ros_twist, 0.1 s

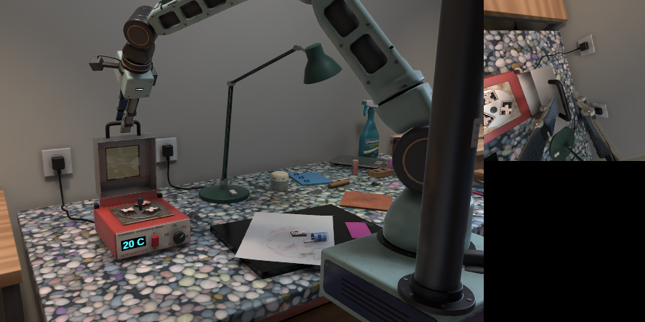R 693 293 1042, 66 0 -75, 75 0 66, 31. Base. Camera -356 594 1176, 83 -51 -22, -53 -85 0

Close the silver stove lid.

twist: {linear: {x: 0.009, y: 0.000, z: -0.007}, angular: {x: 0.00, y: 0.00, z: 0.00}}
gripper: {position: 0.031}
cmd_vel: {linear: {x: 0.000, y: 0.000}, angular: {z: 0.00}}
